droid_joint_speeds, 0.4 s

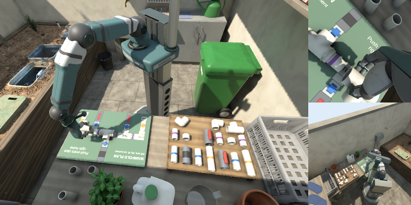R joints -12 69 72 40 -31, 596 113 966, -44 -41 -80, 58 55 -61, 35, tips 15 21 125, 23 71 126, 7 71 126. Torso joints 877. Base. Camera 537 697 1732, -39 -47 -79, -75 67 -2

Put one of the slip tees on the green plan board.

[0.01, 0.19, -0.15, -0.03, 0.03, 0.79, 0.000, 0.000, 0.000, 0.000, 0.000, 0.000, 0.000, 0.000, 0.000, 0.000, 0.000, 0.000, 0.000]
